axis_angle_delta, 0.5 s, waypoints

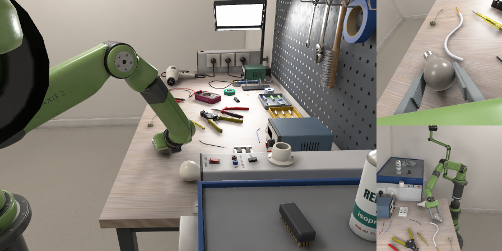R 543 139 820, 30 74 -60, 93 -37 0, 57. Camera 18 -557 1305, 61 67 -43, 72 -69 -4

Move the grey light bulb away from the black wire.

position: 0.0 0.0 0.0; gripper: 8.6
